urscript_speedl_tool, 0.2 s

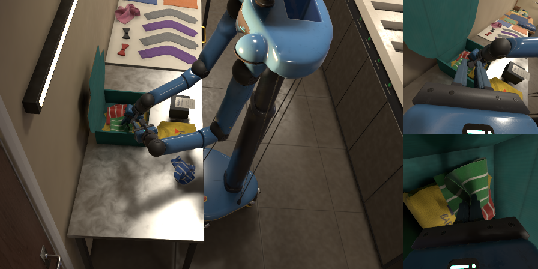R -206 1592 1274, -53 85 0, -85 -53 0, 7. L -118 1378 1104, -44 34 83, 88 0 47, 20. Base. Camera 1653, 10 79 61, 99 -13 0

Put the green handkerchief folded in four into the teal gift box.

speedl(in_tool([0.000, 0.000, 0.000, 0.00, 0.00, 0.00]), a=5) # right
rq_move(204) # right
speedl(in_tool([0.000, 0.000, 0.000, 0.00, 0.00, 0.00]), a=5) # left
rq_move(201) # left
set_base([0.000, 0.000, 0.00])
